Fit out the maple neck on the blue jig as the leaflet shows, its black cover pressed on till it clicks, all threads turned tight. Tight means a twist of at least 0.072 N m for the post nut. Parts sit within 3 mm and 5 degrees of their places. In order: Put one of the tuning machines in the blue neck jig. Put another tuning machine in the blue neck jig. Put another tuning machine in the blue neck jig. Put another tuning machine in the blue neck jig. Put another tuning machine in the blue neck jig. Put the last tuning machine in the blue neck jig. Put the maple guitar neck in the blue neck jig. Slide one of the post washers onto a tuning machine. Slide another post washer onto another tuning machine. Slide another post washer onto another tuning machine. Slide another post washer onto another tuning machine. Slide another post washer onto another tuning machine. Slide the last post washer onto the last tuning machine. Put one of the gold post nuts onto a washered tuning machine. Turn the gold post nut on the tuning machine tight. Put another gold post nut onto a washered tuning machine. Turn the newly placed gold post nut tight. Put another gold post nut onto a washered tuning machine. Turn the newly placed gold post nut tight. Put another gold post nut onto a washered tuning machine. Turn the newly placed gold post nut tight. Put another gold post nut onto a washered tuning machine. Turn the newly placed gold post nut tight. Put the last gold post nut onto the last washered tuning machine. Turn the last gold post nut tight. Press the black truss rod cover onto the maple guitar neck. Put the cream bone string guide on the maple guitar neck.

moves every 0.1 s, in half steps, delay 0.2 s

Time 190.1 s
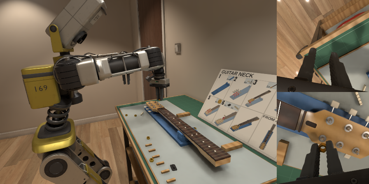C515 R526574478500600500423500563013e509508409 L472561552500600501587500451025e400510559

R500528500
R500518500
R500508500
hold
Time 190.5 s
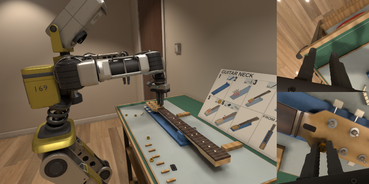C515 R526582479500600500423500563013e509512410 L472561552500600501587500451025e400510559

hold
R501502501500548500500
R501502501500594500500
R501502499500610500500
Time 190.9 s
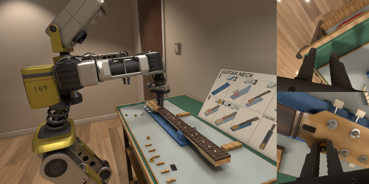C515 R526583479500600500426500567013e509513410 L472561552500600501587500451025e400510559

R501502499500612500500
R501502499500612500500e498488504
R503502500500612500500
R501502499500612500500
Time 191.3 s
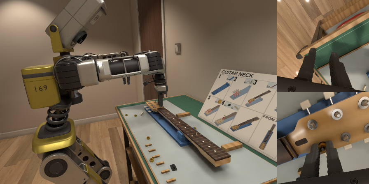C515 R526583479500600500500500600013e509512410 L472561552500600501587500451025e400510559

R501502499499612499500
R501504499499612499500
R501504499500610500500
R501504499500610500500
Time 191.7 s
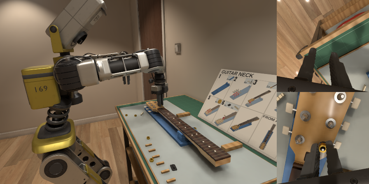C515 R526583479500600500576500565013e509510411 L472561552500600501587500451025e400510559

R501504499499612499500
R500504500499612499500
R501504499500610500500
R501504499500610500500e497486506
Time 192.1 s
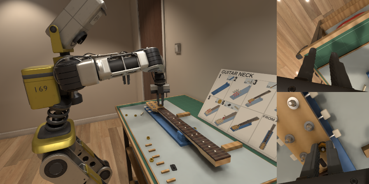C515 R526583479500600500599500486013e509509411 L472561552500600501587500451025e400510559

R500504500499612499500
R500504500499612499500
R500504500500610500500
R500504500500610500500
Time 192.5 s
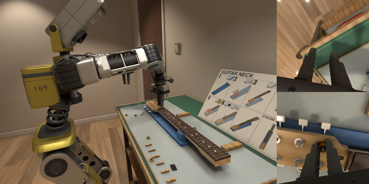C515 R526583479500600500554500416013e508506412 L472561552500600501587500451025e400510559

R500504500500612500500
R500504500500612500500
R500504500500610500500
R500504500500610500500e493484510
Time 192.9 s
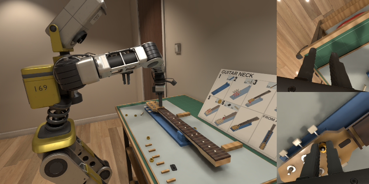C515 R526583478500600501472501404013e507504413 L472561552500600501587500451025e400510559

R500504500500612500500
R500504500500612500500
R500504500500602500500
R500504500499562501500
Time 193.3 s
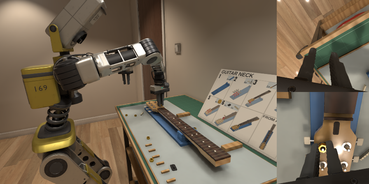C515 R526583478501600501409501458013e506501414 L471561552500600501587500451025e400510559

R500504500499522501500
hold
hold
R500500500500500500500
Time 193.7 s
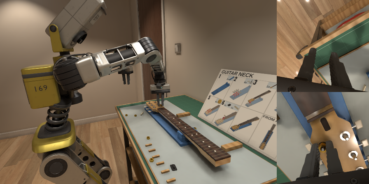C515 R526583478500600500400500496013e505499416 L472561552500600501587500451025e400510559

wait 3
R500500500500500500510
R500500500500500500508
hold
hold
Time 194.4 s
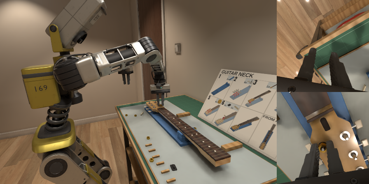C515 R526583478500600500400500497024e505499415 L472561552500600501587500451025e400510559

R500500500500496500500
R500502500500458500500
R500502500500414500500
R500502500500392500500
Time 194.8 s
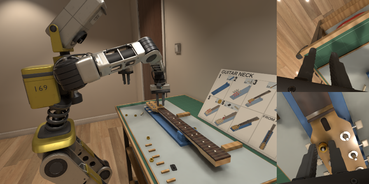C515 R526583478500600500400500491021e505499415 L472561552500600501587500451025e400510559

R500502500500388500500
R500500500500386500500
R501500501500386500500
R500500500500388500500
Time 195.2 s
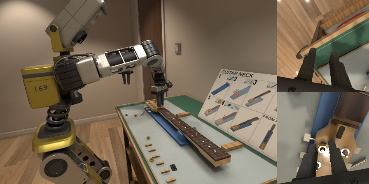C515 R526583478500600500439500421021e507502414 L472561552500600501587500451025e400510559

R500500500500388500500
R500500500500386500500
R500500500500386500500
R500500500500386500500
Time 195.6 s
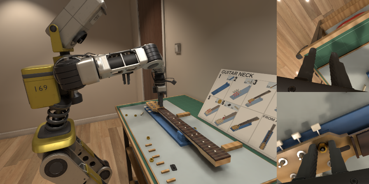C515 R526583478500600500521500402021e508506413 L472561552500600501587500451025e400510559

R500500500500386500500
R500500500500388500500e501504499
R500500500500388500500
R500500500500386500500
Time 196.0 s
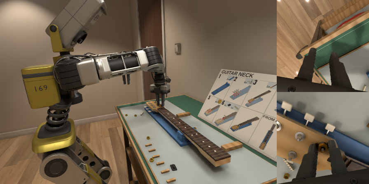C515 R526583478500600500588500453021e508508412 L472561552500600501587500451025e400510559

R500500500500386500500
R500500500500386500500
R500500500500386500500
R500500500499388501500
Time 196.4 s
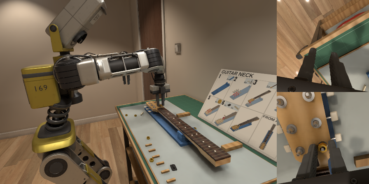C515 R526583478501600500593499538021e509510411 L472561552500600501587500451025e400510559

R500500500499388501500
R500500500500386500500
R500500500500386500500
R500500500500386500500
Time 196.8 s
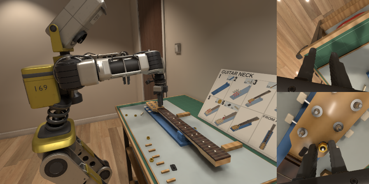C515 R526583478500600500531500595021e509512410 L472561552500600500587500451025e400510559

R500500500499390501500e499500501
R500500500499426501500
R500500500500472500500
R500500500
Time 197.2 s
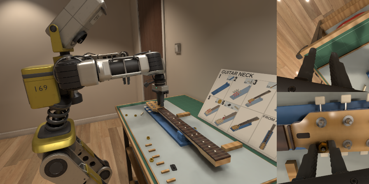C515 R526583478500600500451500587021e509513410 L472561552500600501587500451025e400510559

hold
R500500500500500500479
hold
hold
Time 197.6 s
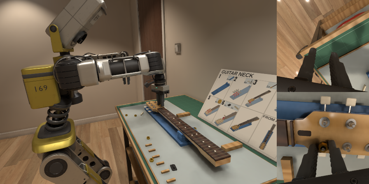C515 R526583478501600500446500584021e509513410 L472561552500600501587500451025e400510559

hold
R500500500500504500500
R500500500500540500500
R500500500500586500500
R500500500500608500500
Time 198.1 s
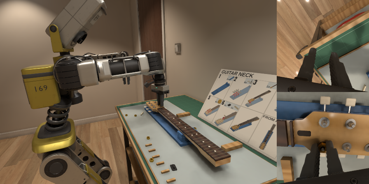C515 R526583479501600500447500585013e509513410 L472561552500600501587500451025e400510559

R500500500500612500500
R500500500500612500500
R500500500501614499500e500490503
R500500500501614499500
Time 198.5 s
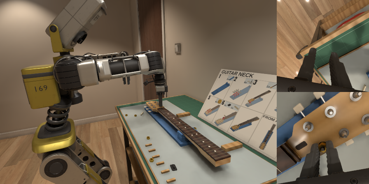C515 R526583478500600500519500598013e509512410 L472561552500600501587500451025e400510559

R500500500500614500500
R500500500500614500500
R500500500500612500500
R500500500500612500500e497484506
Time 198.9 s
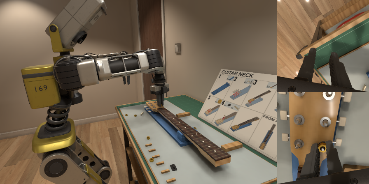C515 R526583478500600500587500548013e509510411 L472561552500600501587500451025e400510559

R501500501499614499500
R501500501499614499500
R500500500501614499500
R501500499501614499500
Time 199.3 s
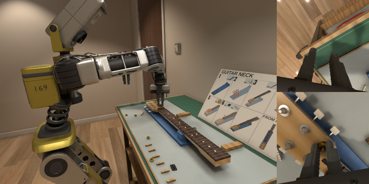C515 R526583478500600500593500464013e508508412 L472561552500600501587500451025e400510559

R503500500500614500500
R501500501499614499500
R500500500499614499500
R501500499500612500500
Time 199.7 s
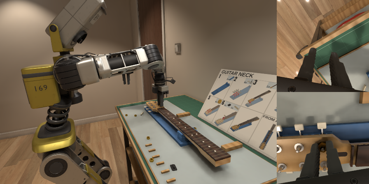C515 R526583478500600501533501405013e508506412 L472561552500600501587500451025e400510559

R501500499500612500500
R500500500499614499500e491482511
R500500500499614499500
R500500500500614500500
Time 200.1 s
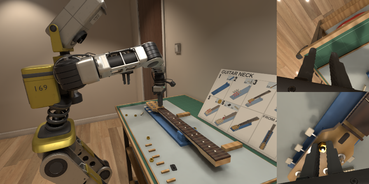C515 R526583479500600501449501414013e507504413 L472561552500600501587500451025e400510559

R501500499500610500500
R500500500499574501500
R500500500499528501500
R500500500500506500500
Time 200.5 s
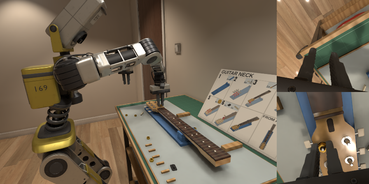C515 R526583479501600501401501483013e506500415 L472561552500600501587500451025e400510559

hold
hold
R500500500500498500510
R500500500500498500508
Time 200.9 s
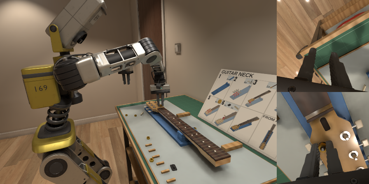C515 R526583479501600500400501497013e505500415 L472561552500600501587500451025e400510559

R500500500500496500500
R500500500500462500500
R500500500500416500500
R500502500500392500500
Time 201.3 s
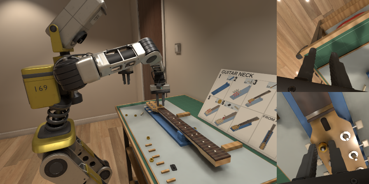C515 R526583479501600500400501495021e505500415 L472561552500600501587500451025e400510559

R500502500500388500500
R500500500500386500500
R500500500500386500500
R501500499500388500500
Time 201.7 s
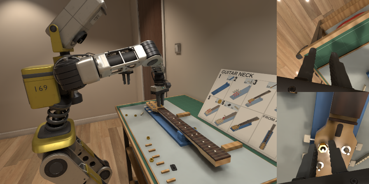C515 R526583479501600500430501429021e507503414 L472561552500600501587500451025e400510559

R500500500500388500500
R500500500500386500500
R500498500500386500500e501504499
R500500500500386500500
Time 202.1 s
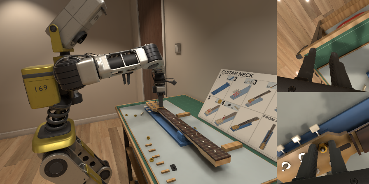C515 R526583478500600500509500400021e508506412 L472561552500600501587500451025e400510559

R500500500500386500500
R500500500500388500500
R500500500500388500500
R500500500500386500500
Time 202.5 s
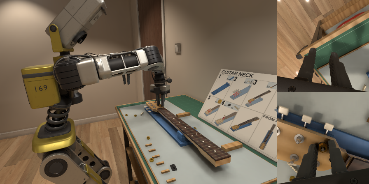C515 R526583478500600500583500444021e508508412 L472561552500600501587500451025e400510559

R501500499500386500500
R500500500500386500500
R500500500500386500500
R500500500500388500500
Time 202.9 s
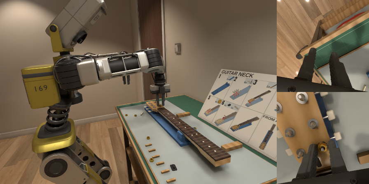C515 R526583478500600500596500527021e509510411 L472561552500600500587500451025e400510559

R500500500500388500500
R500500500500386500500e500498500
R500500500500386500500
R499498501500386500500
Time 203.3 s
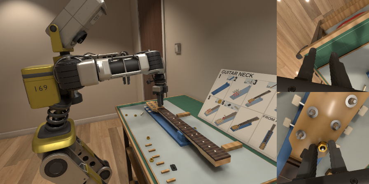C515 R526583478501600500542499591021e509512410 L472561552500600501587500451025e400510559

R500500500499390501500
R500500500500426500500
R500500500500472500500
hold
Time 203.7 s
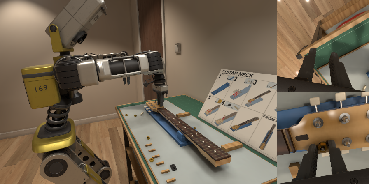C515 R526583478500600500458500591021e509512410 L472561552500600501587500451025e400510559

hold
R500502500500500500479
hold
hold
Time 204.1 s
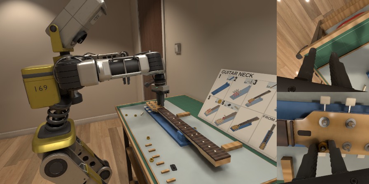C515 R526583478500600500447500585021e509513410 L472561552500600501587500451025e400510559

hold
R500500500500504500500
R500500500500540500500
R500500500500584500500
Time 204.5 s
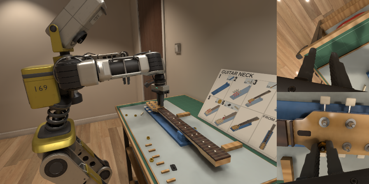C515 R526583479500600500446500584013e509513410 L472561552500600501587500451025e400510559

R500500500500608500500
R500500500500614500500
R500500500500614500500
R500500500500612500500e499490501
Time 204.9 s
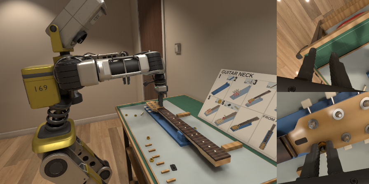C515 R526583478500600500498500600013e509512410 L472561552500600501587500451025e400510559

R500500500500612500500
R500500500501614499500
R500500500501614499500
R501500501500614500500
